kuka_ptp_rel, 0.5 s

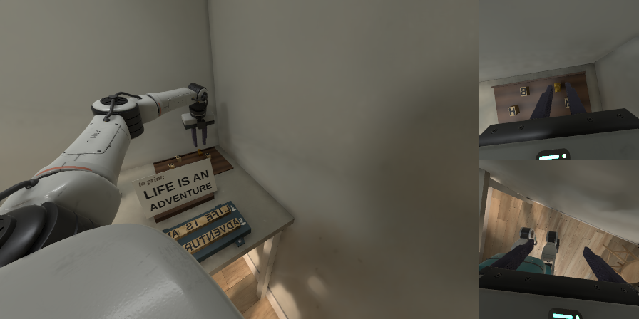R joints 135 51 -94 128 -48 97 -102, 274 -182 226, -1 0 -100, 0 -100 0, 128. L joints 107 66 -113 49 -95 80 -122, 488 704 75, 8 29 -95, 97 -25 0, 33. Torso joints 242. Base. Head 45 34. Camera 134 63 450, 58 59 -56, 71 -70 0

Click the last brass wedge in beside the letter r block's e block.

R: PTP_REL {A1 -0.16, A2 -0.08, A3 -0.11, A4 -0.20, A5 -0.14, A6 0.00, A7 -0.16}
L: PTP_REL {A1 -0.72, A2 -0.27, A3 -0.03, A4 -0.44, A5 0.24, A6 -0.36, A7 0.17}
SET_base({forward -2.7, left 0.0, turn_left 0.01})
